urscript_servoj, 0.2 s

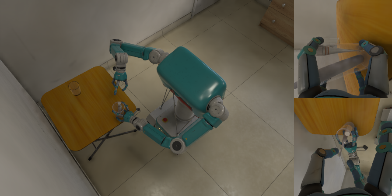R joints 58 77 -3 135 94 -95 -59, 443 -267 730, 37 29 -88, -59 81 2, 32, tips 0 -23 123, 96 0 108, 0 23 124, -96 0 108. L joints 80 15 -76 78 48 -6 57, 494 -226 532, 18 -95 -25, -72 5 -69, 105, tips 0 56 124, 65 0 123, 0 -62 124, -52 0 123. Torso joints 86. Camera 845 454 1971, -34 -38 -86, -77 64 2
servoj([1.0172, 1.3404, -0.0443, 2.3567, 1.6377, -1.6628, -1.0277]) # right
rq_move(190) # right
set_thumb([0.000, -0.023, 0.123]) # right
set_index([0.096, 0.000, 0.108]) # right
set_middle([0.000, 0.023, 0.124]) # right
set_ring([-0.096, 0.000, 0.108]) # right
servoj([1.3984, 0.2552, -1.3308, 1.3575, 0.8412, -0.1002, 1.0008]) # left
rq_move(42) # left
set_thumb([0.000, 0.056, 0.124]) # left
set_index([0.065, 0.000, 0.123]) # left
set_middle([0.000, -0.062, 0.124]) # left
set_ring([-0.052, 0.000, 0.123]) # left
set_torso([0.086])

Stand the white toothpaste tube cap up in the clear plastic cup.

servoj([0.9288, 1.3959, 0.0984, 2.3894, 1.7263, -1.6692, -1.0355]) # right
set_thumb([0.000, -0.024, 0.124]) # right
set_index([0.095, 0.000, 0.109]) # right
set_middle([0.000, 0.024, 0.123]) # right
set_ring([-0.095, 0.000, 0.109]) # right
servoj([1.2389, 0.1981, -1.1461, 1.4047, 0.6768, -0.2616, 0.9679]) # left
rq_move(72) # left
set_thumb([0.000, 0.053, 0.124]) # left
set_index([0.055, 0.000, 0.125]) # left
set_middle([0.000, -0.055, 0.125]) # left
set_ring([-0.044, 0.000, 0.123]) # left
